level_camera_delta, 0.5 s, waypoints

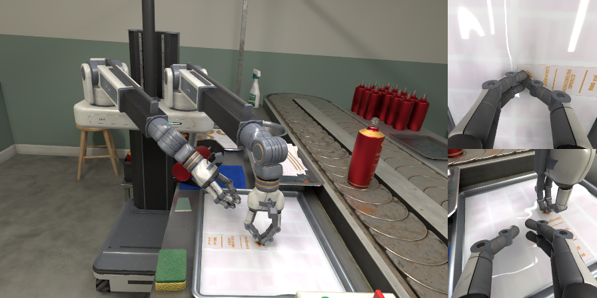R 61 458 722, 77 58 -24, -30 -1 -96, 9, tips 0 -14 146, 12 13 147, -12 13 147. L 137 509 624, 4 100 -7, -100 3 -3, 0, tips 0 10 146, 12 -1 147, -12 -2 147. Camera 529, 3 38 92, 100 -7 0

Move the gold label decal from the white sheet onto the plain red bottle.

R500500500500500500501t500500500i500500500m500500500 L497496498501500502500t500493499i500502499m500501499
